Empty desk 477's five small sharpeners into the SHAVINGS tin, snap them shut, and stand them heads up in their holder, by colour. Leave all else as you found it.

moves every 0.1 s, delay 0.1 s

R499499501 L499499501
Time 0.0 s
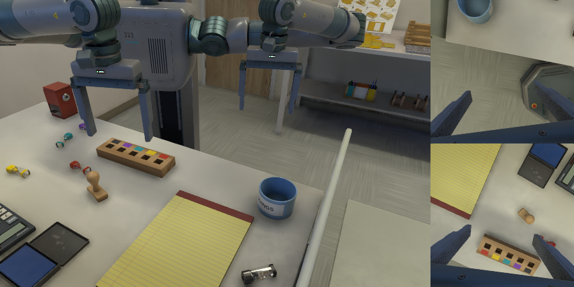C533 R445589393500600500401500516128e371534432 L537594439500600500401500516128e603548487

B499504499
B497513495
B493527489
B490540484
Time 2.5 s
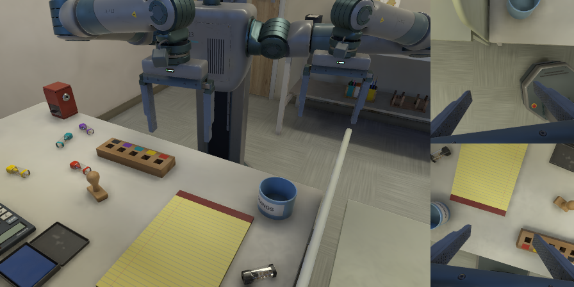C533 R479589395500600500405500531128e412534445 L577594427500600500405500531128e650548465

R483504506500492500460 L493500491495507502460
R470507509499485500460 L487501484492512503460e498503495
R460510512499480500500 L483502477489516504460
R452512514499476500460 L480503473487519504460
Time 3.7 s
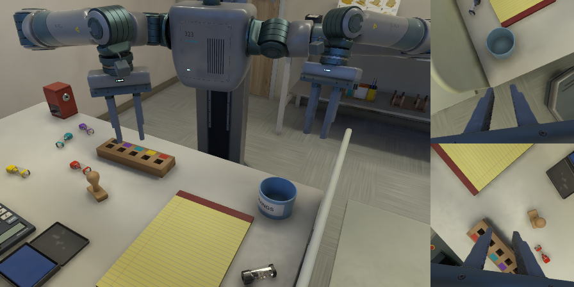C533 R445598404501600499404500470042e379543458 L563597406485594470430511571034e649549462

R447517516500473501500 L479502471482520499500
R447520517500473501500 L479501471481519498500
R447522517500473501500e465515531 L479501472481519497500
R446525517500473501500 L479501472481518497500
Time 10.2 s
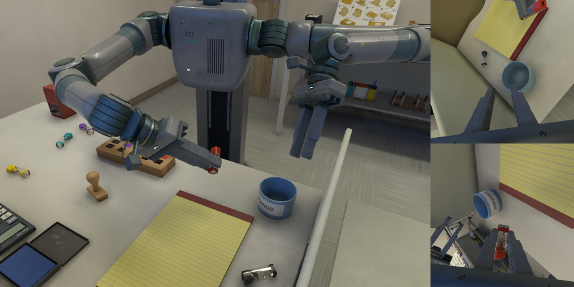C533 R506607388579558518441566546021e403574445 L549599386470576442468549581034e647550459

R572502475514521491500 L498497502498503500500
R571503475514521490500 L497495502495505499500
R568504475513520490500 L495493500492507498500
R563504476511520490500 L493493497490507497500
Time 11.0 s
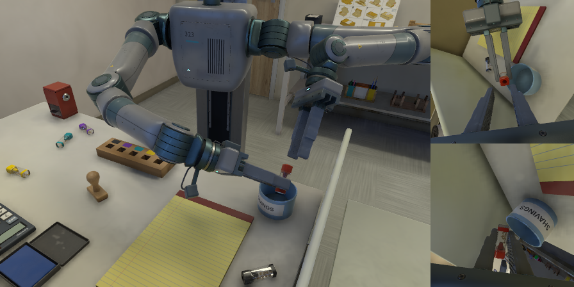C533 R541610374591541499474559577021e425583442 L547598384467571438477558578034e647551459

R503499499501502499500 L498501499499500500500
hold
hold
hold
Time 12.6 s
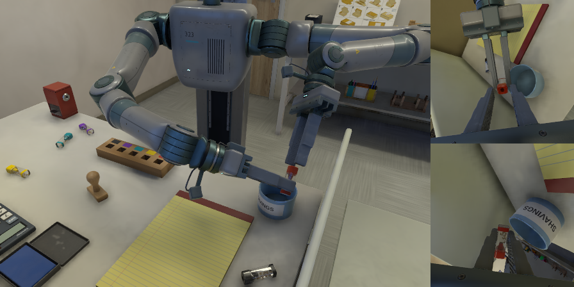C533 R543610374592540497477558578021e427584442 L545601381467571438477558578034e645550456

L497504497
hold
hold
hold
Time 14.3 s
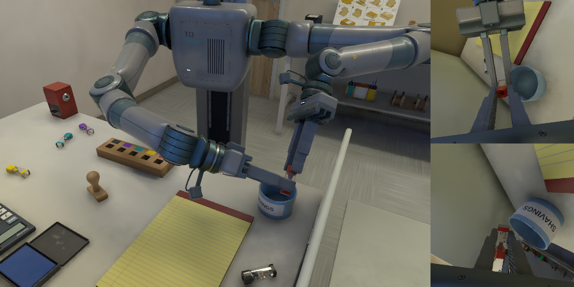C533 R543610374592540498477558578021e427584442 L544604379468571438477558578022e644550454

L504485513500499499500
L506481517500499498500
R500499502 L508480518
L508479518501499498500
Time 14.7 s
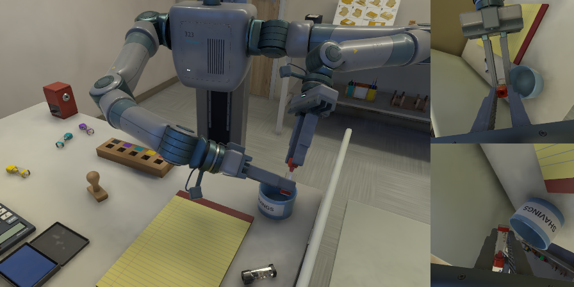C533 R543610374592540497477558578021e427584442 L545600382469572437477558578022e645550455

L508479518501499498500
R499499501497499500500 L507480517
R499499501486494500500e503500500 L505485513
R499499501472488501500 L503491509
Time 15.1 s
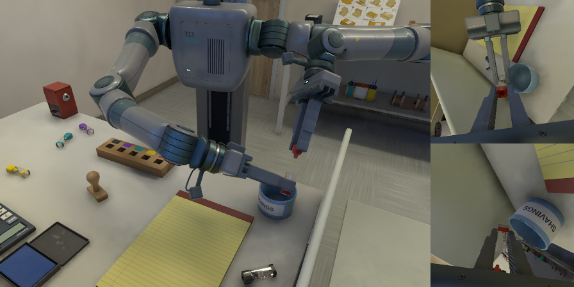C533 R543610374592540497476561576021e427584442 L548593388471573438477558578022e647550459

R499499502456481501500
R500499502445476501500
R500498502438473501500
R500498501435472502500e508511502
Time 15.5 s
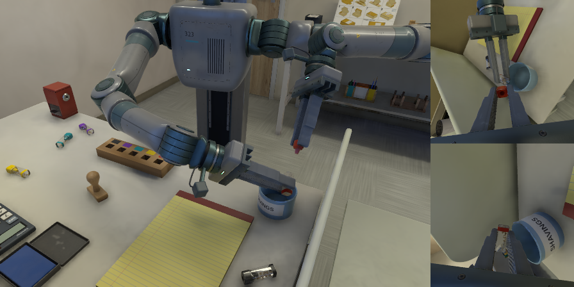C533 R543610374592539497463588531021e428587443 L548593389471573438477558578022e647550460

R499499501434472502500
R499498501434472502500
R499499502434471502500
R499499501435472501500e508509502
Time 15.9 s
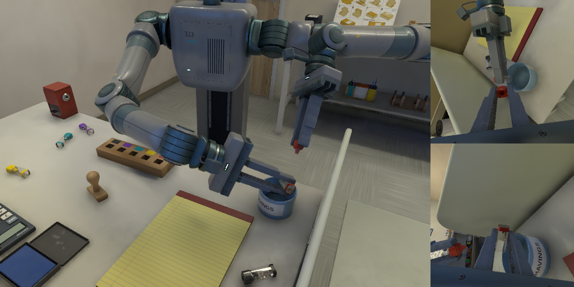C533 R543610374592540497463583458021e430591443 L548593389471573438477558578022e647550460

R499499501439474501500
R500499501447477501500
R500498501463484501500
R500498501478491501500
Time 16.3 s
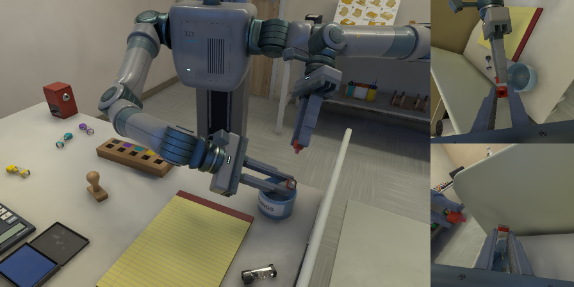C533 R543610374592539498479543412021e431593444 L548593389471573438477558578022e647550460

hold
R499498502499500500500
R499499502512505499500
R499499502527512499500
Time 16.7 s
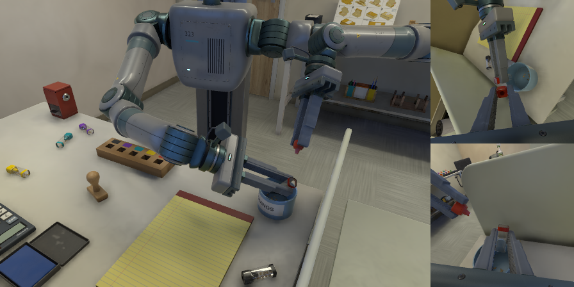C533 R543610374592540497481537409021e431593444 L548593389471573438477558578022e647550460

R500499501543519499500e499493498
R499498501555524499500
R499498501562526498500
R499499501565528498500e497489497
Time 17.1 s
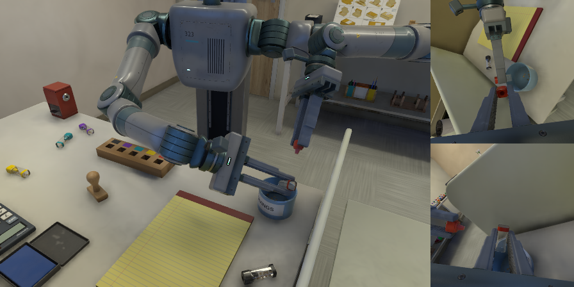C533 R543610374592540497465576445021e430591444 L549593389471573438477558578022e647550460

R499499502566528498500
R499499501566529498500
R499498501566529498500e497487497
R499499502565528498500 L499500499
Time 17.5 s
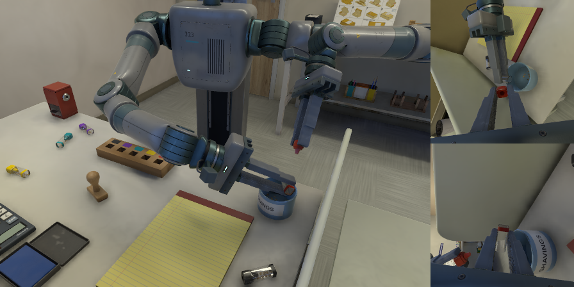C533 R543610374592540497461591517021e428588443 L549593389471573438477558578022e647551460

R499498501560526498500 L494511490498499500500
R500499502553523499500 L490522481496498500500
R500499501537516499500 L489527477495496498500
L491523479494494497500
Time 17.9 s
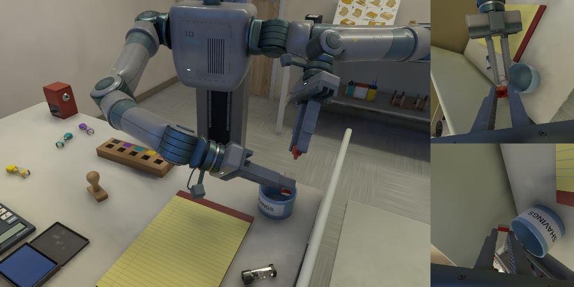C533 R543610374592540497474565572021e427585442 L547598384472571435476560576022e645549456

L493516486494494496500
L495510491495494496500
hold
L498502498498498498500
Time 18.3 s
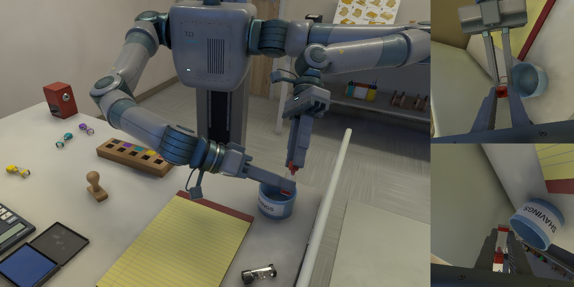C533 R543610374592540497477559577021e427584442 L545602380479569430474565572022e640547449

R499499502500500500500
hold
hold
hold
L499500500
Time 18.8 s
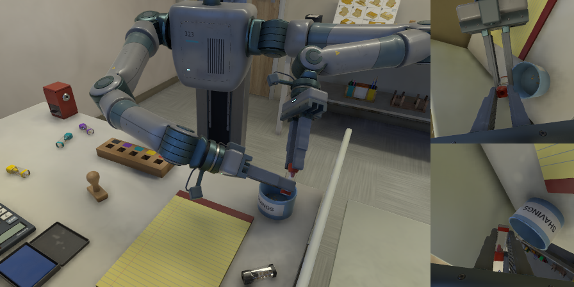C533 R543610374592540497477559578021e427584442 L545603380480568430474566571022e640547448

L499501499499499500500
L498501499
L497501500
L496500502
L495500504
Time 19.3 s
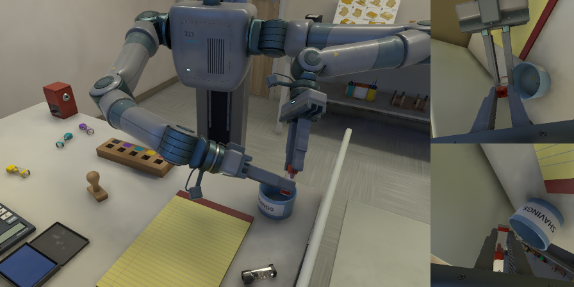C533 R543610374592540497477559578021e427584442 L544603379481568429474566570022e639547447

L495500504
L496500503500501500500
L497500501502504502500
L498501499504507504500
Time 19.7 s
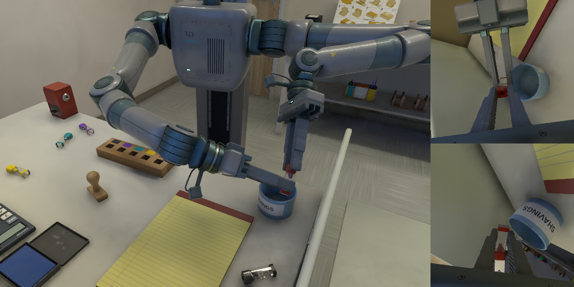C533 R543610374592540497477559577021e427584442 L544604380481568429473566570022e638547446

L499502498506509507500
R502497501 L500502497506510507500
R502495503501500499500 L499501497505507506500
R503493505501499498500 L499502496
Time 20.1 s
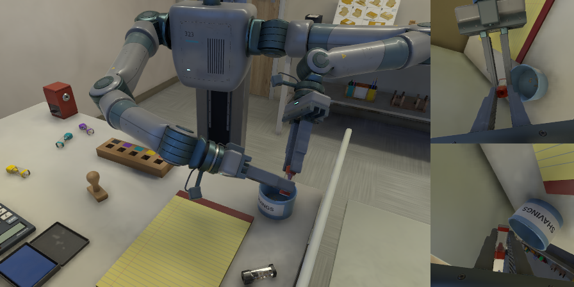C533 R543610374592540497477559577021e427584442 L544604379471570435476561576022e643550452

R503491507 L498504495
R504490509501498497500e503497498 L497506495
Re503497498 L497506495500500500500
R505490509 L498505496
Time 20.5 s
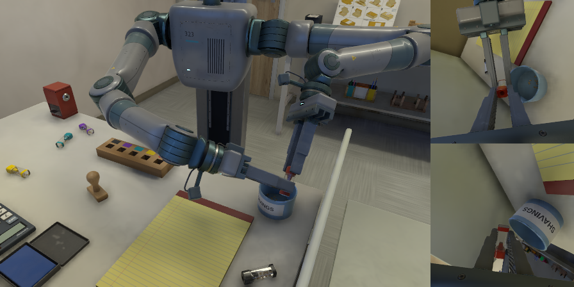C533 R542610373592540497477558578021e426584442 L543604379467571437477558578022e644550453

R505492507500498498500 L500503498
R504495505500499499500 L501500500
R503496504 L502498502
R501498503500499500500 L502497503
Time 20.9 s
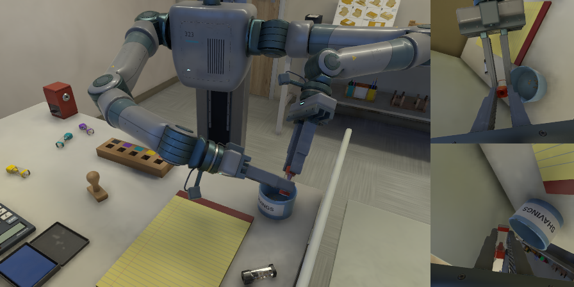C533 R543610374592540497477558578021e426583442 L544604379467571437477558578022e644551453

L501497503
R500499501500500500500
hold
hold
R499500500500501500521
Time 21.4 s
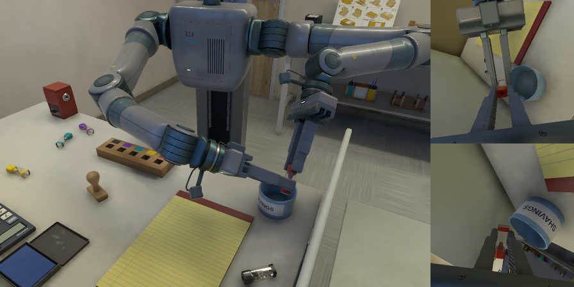C533 R543610374592540498477558578021e427583442 L544604379468571437477558578022e644551454

hold
hold
hold
R497498502
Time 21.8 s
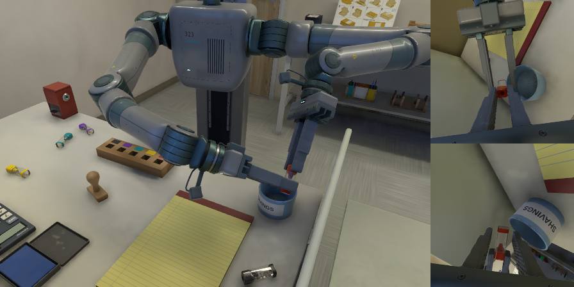C533 R543610374592540497477558578042e427583442 L544603379468571437477558578022e644551454

R489494502
R477489503499499501500 L500499502
R460486508497495502500 L500499509502498498500
R445485514494491503500 L499500518506496496500e493488491
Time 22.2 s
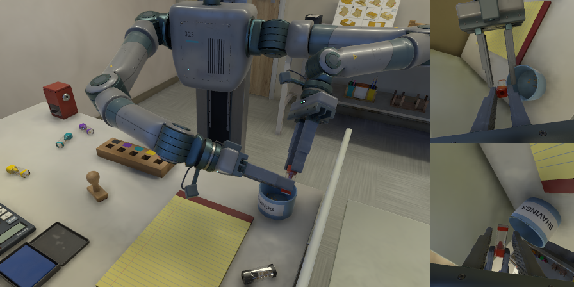C533 R538608374591540497476559577042e422582442 L544604380468571437477558578022e644551454

R434487521491487505500 L491497529511493494500e482474478
R427488526488484506500 L480494536514489493500
R424488529487482507500e451487512 L465489539517486493500
R423489532486481507500e450486515 L453485537517484493500
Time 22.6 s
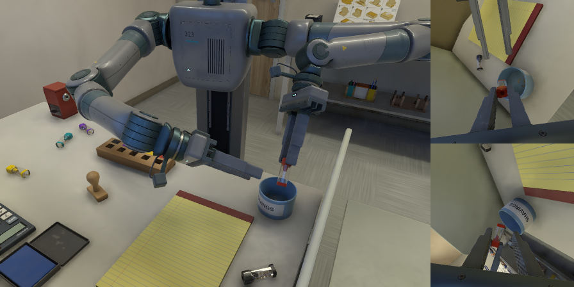C533 R517605381589546505463565566042e407580445 L540603389478580444472550582022e637541445

R424489534485481507500e451485516 L442482533516483495500
R425490535484481507500e451486519 L436482529515483496500
R425491537484481507500e451488522 L432483526514482498500
R426492538484481507500e452488524 L430485524513482499500
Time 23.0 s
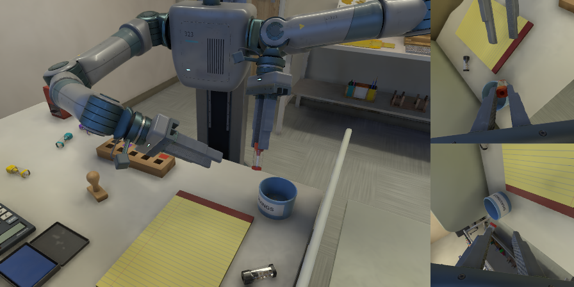C533 R495602390583554514447571547042e391575451 L522598398491589456459538583022e611522428

R427493540483481507500e452487526 L428487523512481500500
R427494542483481508500 L426490522511481501500
R428495544482482508500 L426494522510480502500
R428496545482482508500 L426498522510480503500e412486482
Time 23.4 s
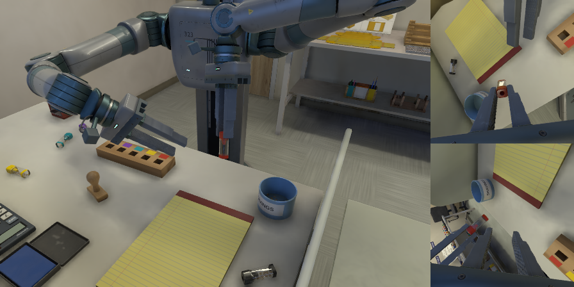C533 R473600402576563518435572522042e375571460 L500594404499594466443528577022e583511418

R430497546482482509500 L426503523510479503500e415492486
R431498546482482509500 L427507524510478503500e417497489
R432500547482481510500 L429514525510477504500e420505491
R432502548482481510500 L433520527509476504500
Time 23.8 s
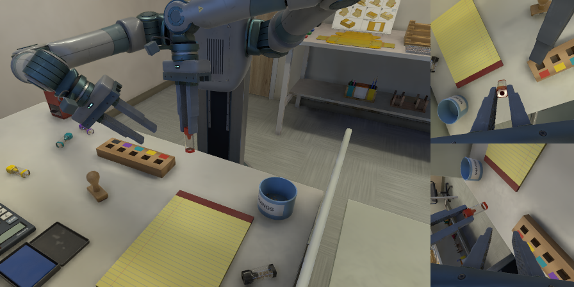C533 R452600416566573518427568496042e360568473 L478596411504597477426518564022e557508415

R433504550482482511500 L439527527509477504500
R435505551483482512500 L448532526508479504500
R436508552483482513500e463491555 L463533520506484503500
R438509552483482513500 L479530513
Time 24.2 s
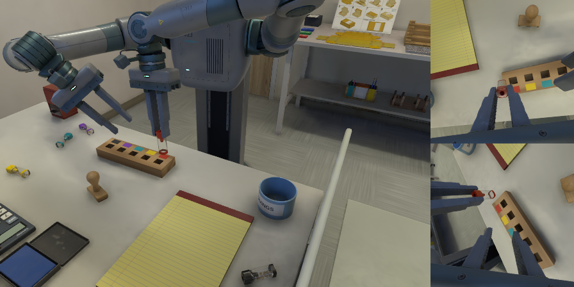C533 R431601431554583514423556470042e348566489 L461605418505599486412511547022e538514413

R439512553483483514500 L491521506
R440513553484483515500
R441516554485484516500
R442518555486484517500
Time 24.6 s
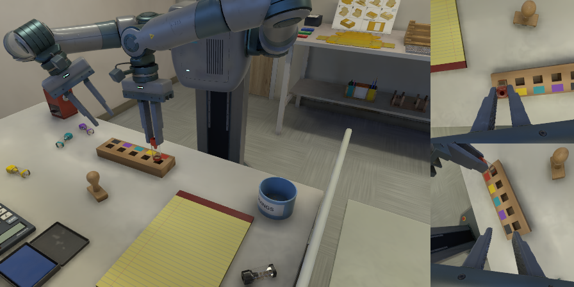C533 R412605446539592506423537448042e338564509 L458610420505599488411509544022e535517412

R444521556486485518500
R445522556487485519500
R448524554488486519500
R453525550490487518500
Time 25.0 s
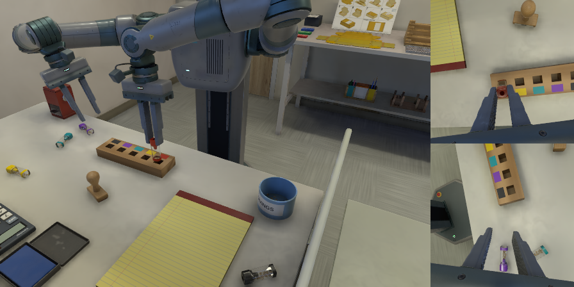C533 R395612463521598497428513432042e332564532 L458611420505599488411509544022e535517412

R466527538493491514500
R479526524496494509500
R491519512
hold
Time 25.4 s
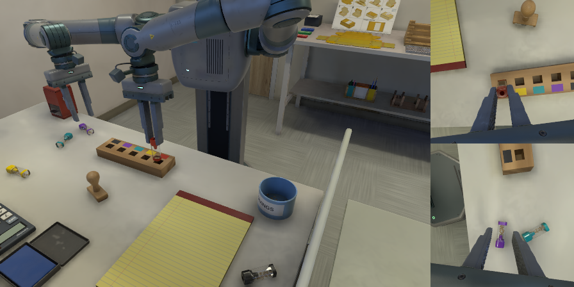C533 R386620473510599492433501426042e331564547 L458610420505599488411510544022e535517412

hold
hold
hold
hold
hold
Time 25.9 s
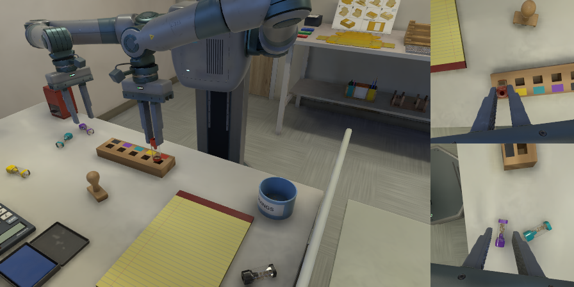C533 R386622473509599492433500426042e331565547 L458611420505599488411510544022e535517412

R502499500 L502499500
R503499499e500496496 L503499500
Re500496497
hold
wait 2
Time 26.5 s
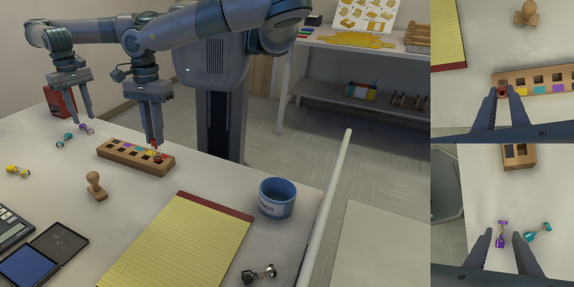C533 R386622473509599492433500426042e331564547 L459611420505599488411510544022e535517412

hold
R502510500 L502503501501499501500
R504521499 L502506501
R505530499 L502507501
R505531498 L501505501501500500500
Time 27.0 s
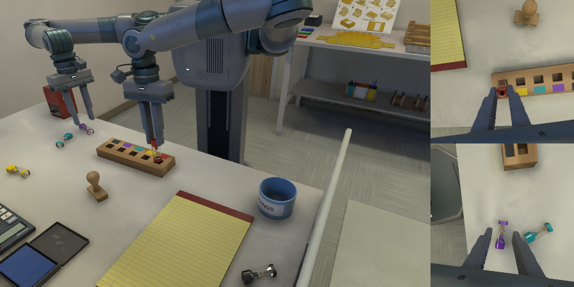C533 R387625472509599492433500426042e331565546 L459612420504599488410509543022e535518411

R503522499 L501503502
R502512500500499501460 L500501503
R502504500500499501460 L500500503
R502501500500499501467 L500500504
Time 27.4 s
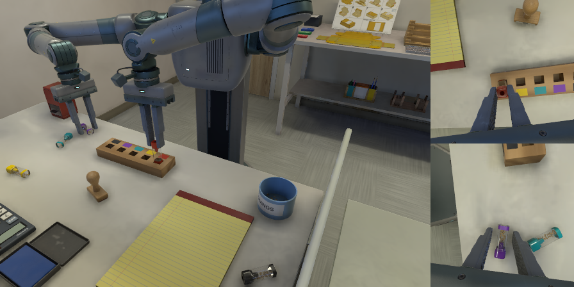C533 R388632472509599492433500426021e331567546 L459613420504599489410509543022e535519411

R501500500500500500500 L500500503
L501501501502500501500
L501503499503500501500
L502504498505500502500
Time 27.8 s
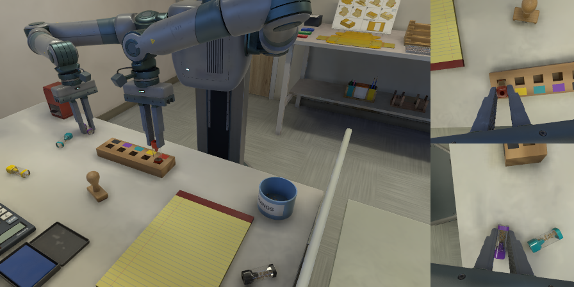C533 R388632472509599492433500425021e331567545 L459613421504599490410508543022e535519411

hold
hold
L501500500
hold
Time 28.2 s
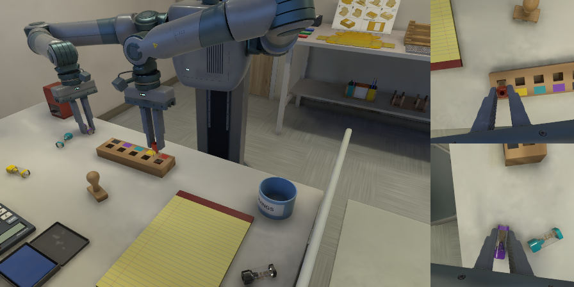C533 R388632472509599492433500425021e331567546 L459614420503600493410505544022e537521410

hold
R504490499500501500500 L502503499503500501500
R509481496500502499500 L502506497505500502500
R525475487501507495500 L502509497507500503500
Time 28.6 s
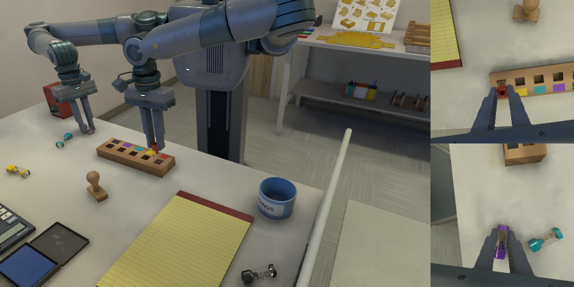C533 R388631472509599492433500426021e331567545 L459615420503600495410505544022e537522410

R542475477503511491500 L502510497506500503500e508513495
R557479469505516488500 L502508498504500502500
R564481464506518486500e511507431 L502507499
R568483463507519485500e514506431
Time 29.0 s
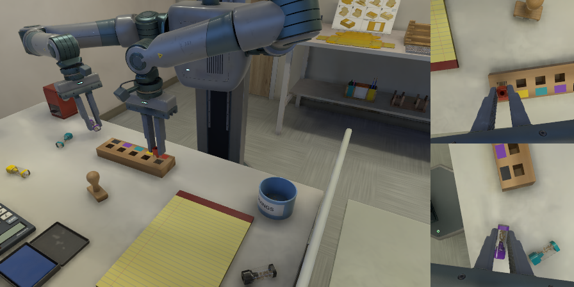C533 R402624463518598494424511436021e333568529 L459618419500600501410500544022e540526408

R569484463507519485500 L501501501500500500513
R571486463508519485500 L501501501
R571486462509520485500 L501499500
R571487462509520486500 L502489499
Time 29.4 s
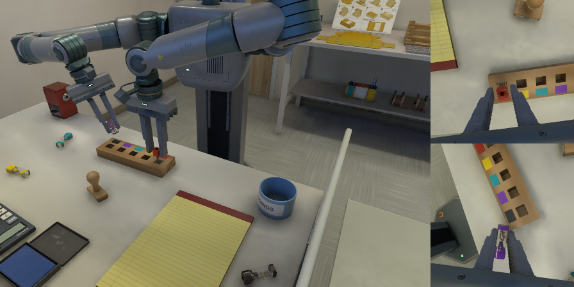C533 R423620452532595497416528454021e338570509 L459619419500600501410500544035e540526408

R571488462510519486500 L506478497500500501500
R571489462510519486500e531509443 L519469489499502502500
R571490462510519486500 L533465480498503504500
R571491461511519487500 L546464471497505505500
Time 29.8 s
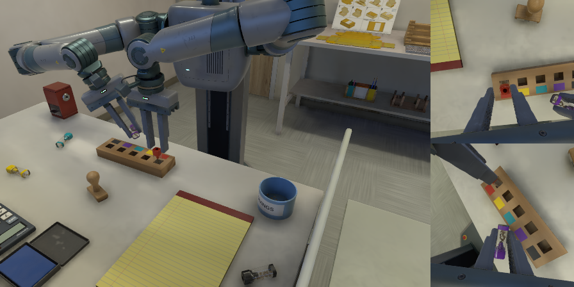C533 R444616440545589499414544476021e347573491 L463611416499600500411499545035e546523408

R571491461511519487500 L553465467497507506500e569492505
R570492461512518487500 L555465464495508506500
R569493461512518487500 L557466464494510505500
R569494461513518487500 L559467465491512505500
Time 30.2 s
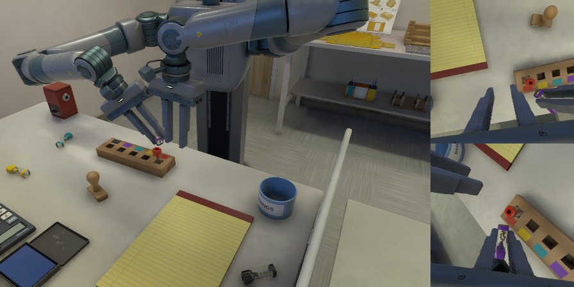C533 R465614428557582501418557498021e359577475 L479601405492600496415495552035e568520410

R569494460513518487500 L560470466489514504500
R569494460513518486500 L561474468486516503500e570503521
R568495459513517486500 L559478471484517502500e566503524
R567495459514517486500 L556483476482518500500
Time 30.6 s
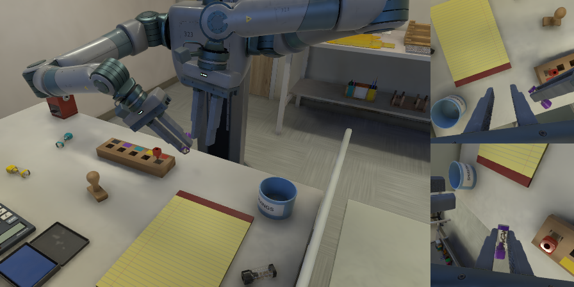C533 R486613415568574501428566522021e373582464 L497593395486598485424499565035e590521416

R567496458515516487500e551514469 L552489481482518499500
R566496458515516487500 L549494485482519498500
R566497457515516487500 L547498488481518497500
R565497456515516487500 L546501491481518496500
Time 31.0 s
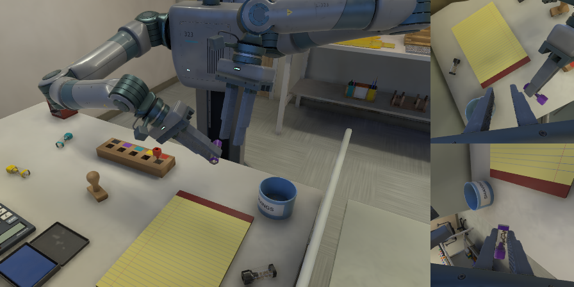C533 R506612402577564500443569544021e389586454 L513590389482594470439513578035e608524424

R564496455516516486500 L545503493481518495500
R563496455516515486500 L545505494481517494500
R562497454516515486500 L546506495481517493500
R560497454516514486500e567511485 L547508497481517493500e548530538
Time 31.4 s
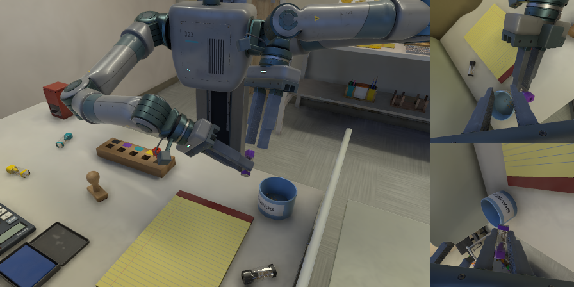C533 R526611388585552498461567563021e408591448 L527592386480587455455532583035e623532433

R556497456515513487500 L547509498481517492500
R546497464513510489500 L547510498482516492500
R534498473510508492500 L544510498483515493500
R519498483 L533512495487511494500
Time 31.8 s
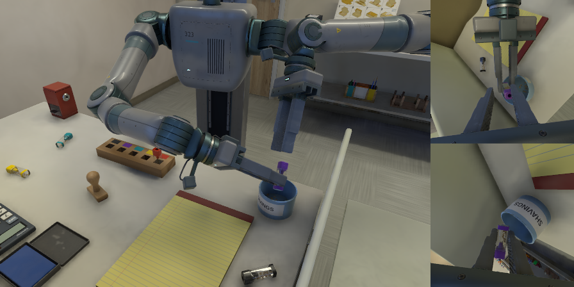C533 R540610377590543496475560576021e423592445 L539595385478580444471549582035e634540443

R509499491503503497500 L520513493491507496500
L508511494
hold
hold
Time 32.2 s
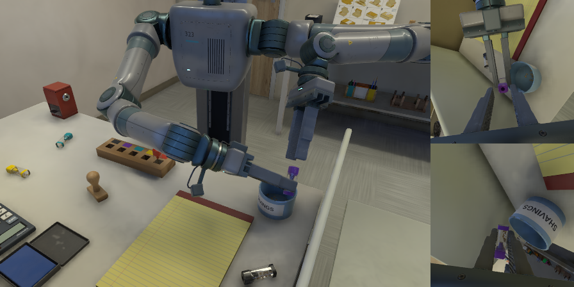C533 R544610374591540494480558579021e429593444 L546599383476575439479558579035e642548451

hold
hold
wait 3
R498498502 L499498501
L498498501
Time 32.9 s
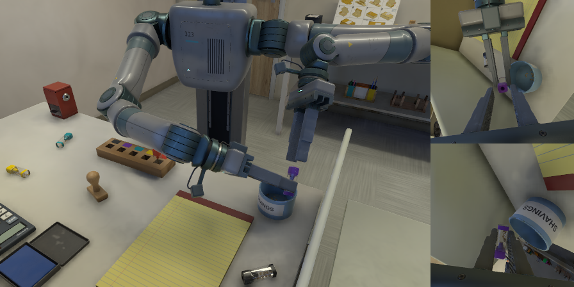C533 R544610374591540494480558579021e430593444 L546599383477575438479558579035e642548451

R497498502
R498498502 L498498502
hold
hold
